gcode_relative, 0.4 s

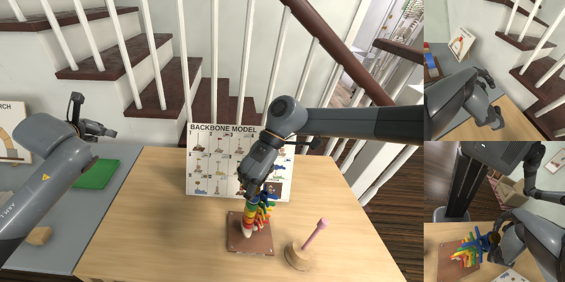R 442 -95 1002, -1 0 -100, -71 70 1, 10, tips 17 28 107, 26 65 108, 6 45 63, -14 43 56. L 582 353 1085, 66 -39 -64, -42 -90 11, 26, tips 17 -17 108, 27 -76 110, 6 -44 75, -13 -41 66. Base. Head 3 39. Camera 135 3 1423, 77 4 -63, 5 -100 0

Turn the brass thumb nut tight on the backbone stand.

T1 G91 G1 X1.6 Y-0.6 Z0.0 A0.1 B-0.1 C-15.4 S0.0
T2 G91 G1 X0.0 Y0.0 Z0.0 A0.0 B0.0 C0.0 S26.5
